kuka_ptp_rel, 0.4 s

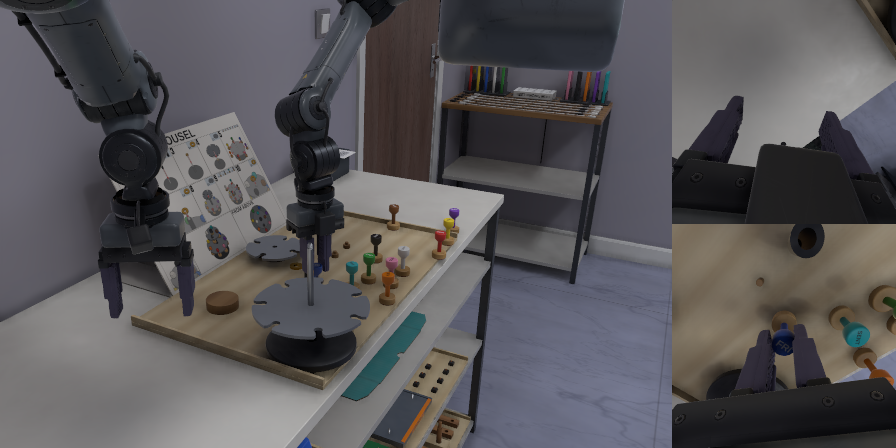R joints 72 31 -124 100 -49 -22 15, 346 -175 896, 0 0 -100, -64 -77 0, 22. L joints 87 36 -122 103 -58 -9 88, 427 208 1001, 0 0 -100, -92 -40 0, 82. Torso joints 630. Base. Camera -46 821 1420, 31 -87 -38, -94 -34 0

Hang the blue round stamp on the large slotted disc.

R: PTP_REL {A1 6.75, A2 -0.52, A3 3.19, A4 7.15, A5 -8.06, A6 2.63, A7 8.06}
R: GRIP(1.0)
L: PTP_REL {A1 0.04, A2 0.07, A3 -0.01, A4 0.07, A5 -0.03, A6 0.00, A7 -0.01}
